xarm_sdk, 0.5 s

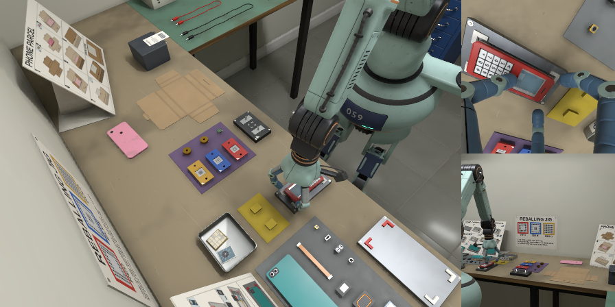R 443 -8 858, 5 -1 -100, 98 -19 5, 63, tips 0 -39 141, 34 20 142, -34 19 142. Base. Camera 801 137 1548, -41 -42 -81, -65 76 -6
arm.set_servo_cartesian([443.0, -7.7, 858.3, 177.2, 0.0, 79.3])
arm.set_gripper_position(376)
arm.move_thumb(0.0, -39.2, 141.4)
arm.move_index(34.4, 19.6, 141.6)
arm.move_middle(-34.2, 19.5, 141.6)
base.move(0.0, 0.0, 0.0)

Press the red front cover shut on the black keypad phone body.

arm.set_servo_cartesian([441.8, -7.4, 857.5, 177.1, 0.1, 79.3])
arm.move_thumb(0.0, -39.6, 141.6)
arm.move_index(34.8, 19.2, 142.2)
arm.move_middle(-33.9, 19.4, 141.5)
